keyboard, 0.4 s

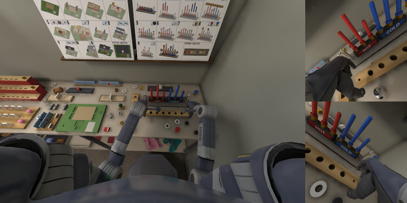R 255 651 347, 0 100 0, 3 0 100, 45, tips 15 5 125, 15 88 126, 6 43 74, -10 41 66, -21 39 60. L -54 649 359, 0 100 -1, -4 0 -100, 45, tips 15 -5 124, 15 -88 125, 6 -43 74, -10 -40 66, -21 -39 59. Base. Camera 700, 0 83 56, 100 0 0

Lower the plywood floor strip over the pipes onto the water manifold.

R> r1 s1 L> d1 f1 w1 x1
